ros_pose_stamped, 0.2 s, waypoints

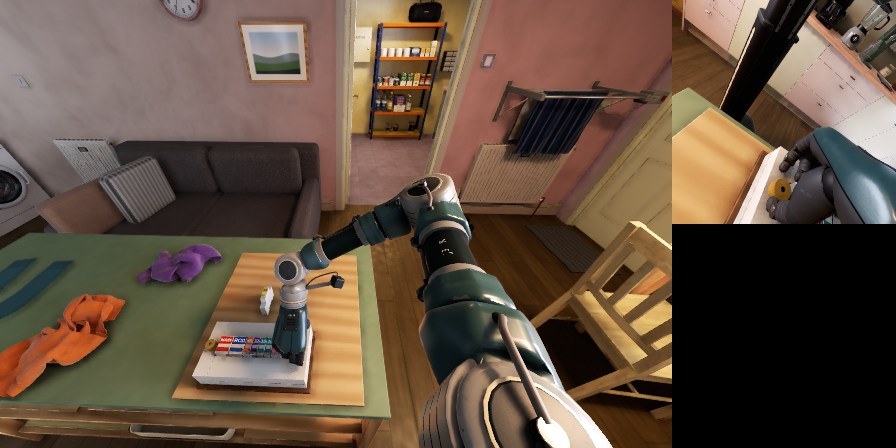R 360 -143 897, 1 -1 -100, -75 66 -1, 20, tips 14 21 124, 16 69 126, 6 43 73, -10 40 65, -22 40 59. Base. Camera 121 -58 1492, 61 -49 -63, -63 -78 0
pose: {position: {x: 0.3597, y: -0.1426, z: 0.8966}, orientation: {x: -0.411, y: 0.912, z: -0.006, w: 0.001}}
gripper: {position: 0.0196}
thumb: {thumb_x: 0.0142, thumb_y: 0.0214, thumb_z: 0.1245}
index: {index_x: 0.0155, index_y: 0.0689, index_z: 0.1259}
middle: {middle_x: 0.0063, middle_y: 0.0430, middle_z: 0.0733}
ring: {ring_x: -0.0098, ring_y: 0.0397, ring_z: 0.0654}
little: {little_x: -0.0219, little_y: 0.0396, little_z: 0.0585}
base: {forward: 0.0000, left: 0.0000, turn_left: 0.000}

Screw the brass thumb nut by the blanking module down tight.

pose: {position: {x: 0.3577, y: -0.1581, z: 0.8972}, orientation: {x: -0.414, y: 0.910, z: 0.001, w: 0.002}}
gripper: {position: 0.0162}
thumb: {thumb_x: 0.0153, thumb_y: 0.0256, thumb_z: 0.1240}
index: {index_x: 0.0155, index_y: 0.0686, index_z: 0.1258}
middle: {middle_x: 0.0063, middle_y: 0.0434, middle_z: 0.0736}
ring: {ring_x: -0.0098, ring_y: 0.0397, ring_z: 0.0663}
little: {little_x: -0.0218, little_y: 0.0396, little_z: 0.0590}
